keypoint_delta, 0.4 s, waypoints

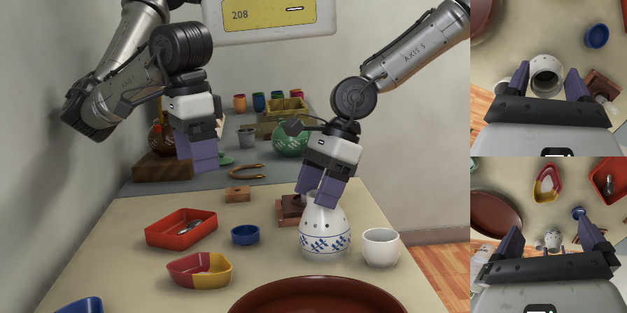R -83 215 823, 2 100 -1, -34 1 94, 94. L 107 314 876, -44 88 -16, -34 0 94, 62. Base. Camera 424, -3 26 97, 99 10 0

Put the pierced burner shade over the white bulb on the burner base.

L500495500504500489496500511
